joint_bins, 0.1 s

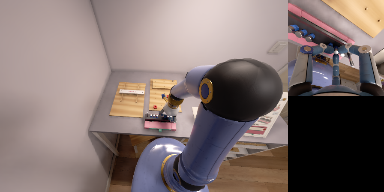R joints -25 8 -21 139 6 31 89, 355 29 71, 3 1 -100, 1 -100 -1, 13, tips 0 -14 132, 13 7 132, -13 7 132. Torso joints 596. Base. Head 5 52. Camera 15 157 704, 62 5 -78, 8 -100 0

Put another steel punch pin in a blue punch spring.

128 128 128 128 128 128 128 30 128 128 128 128 128 128 128 128 128 128 128 128 128 128 128
